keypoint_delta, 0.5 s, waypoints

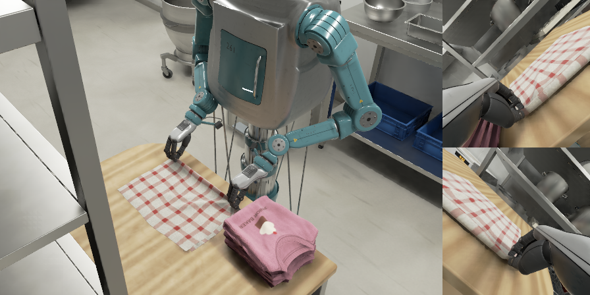R -158 1026 1236, -21 96 -19, -71 -28 -64, 0, tips 16 44 123, 23 55 125, 5 55 124. L 49 1023 1008, -21 96 -19, 71 28 64, 0, tips 16 -42 123, 22 -56 125, 4 -53 124. Base. Camera 1848, 0 62 78, 100 0 0

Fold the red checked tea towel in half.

R500500500519508518479492482t499482501i498513501m500513501 L500500500521509518480493481t499517502i499488501m500485502
